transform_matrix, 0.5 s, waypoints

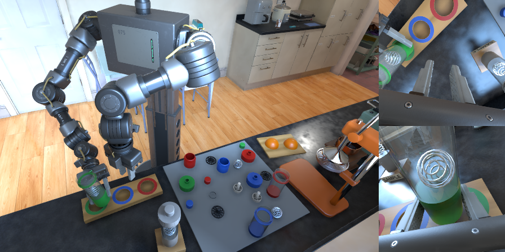R 612 70 61, 61 71 -35, 71 -69 -15, 56. L 583 198 238, 0 0 -100, 19 98 0, 28. Base. Camera 945 514 835, -73 -22 -65, -34 94 5
right matrix: 0.350 0.708 0.614 0.612 0.159 -0.691 0.706 0.070 0.923 -0.149 -0.354 0.061; gripper: 0.056
left matrix: -0.982 0.188 0.000 0.583 0.188 0.982 -0.004 0.198 -0.001 -0.004 -1.000 0.238; gripper: 0.028
base: 0.000 0.000 0.000

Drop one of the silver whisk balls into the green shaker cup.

right matrix: 0.242 0.714 0.657 0.629 0.253 -0.700 0.668 0.057 0.937 0.005 -0.350 0.060; gripper: 0.046
left matrix: -1.000 0.008 -0.007 0.544 0.008 1.000 -0.001 0.307 0.007 -0.001 -1.000 0.198
